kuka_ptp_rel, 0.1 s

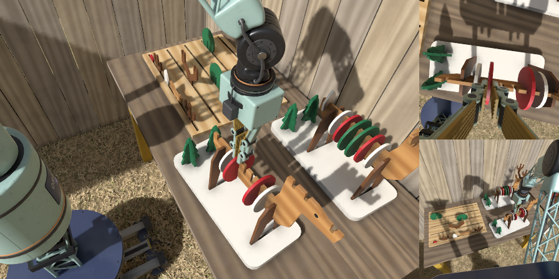R joints 26 31 113 0 37 -33, 644 -303 242, 0 1 -100, 10 -99 -1, 7. Torso joints 128. Base. Camera 336 -698 875, 31 57 -76, 89 -46 1

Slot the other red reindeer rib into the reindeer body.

GRIP(21.9)
